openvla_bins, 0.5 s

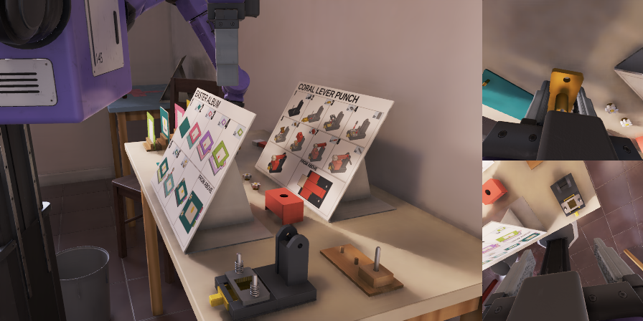R -20 -128 593, 1 95 30, 4 30 -95, 94. L -41 -35 1294, -12 98 14, 79 18 -58, 39. Base. Camera 1190, -1 -95 -30

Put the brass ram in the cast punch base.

128 128 128 128 128 128 255 136 113 118 128 133 130 78 128 128 128
